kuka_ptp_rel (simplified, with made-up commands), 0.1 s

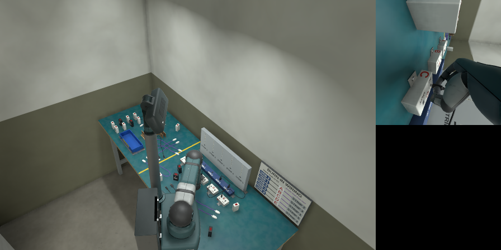R joints -74 81 92 -57 -61, 251 592 43, 67 43 -61, -48 87 8, 0, tips 17 35 107, 19 55 109, 6 45 63. Torso joints 819. Base. Camera 25 -674 1617, 7 76 -65, 100 -8 1

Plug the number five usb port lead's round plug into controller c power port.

PTP_REL {A1 0.01, A2 0.25, A3 -0.24, A4 0.01, A5 0.00}
GRIP(0.2)
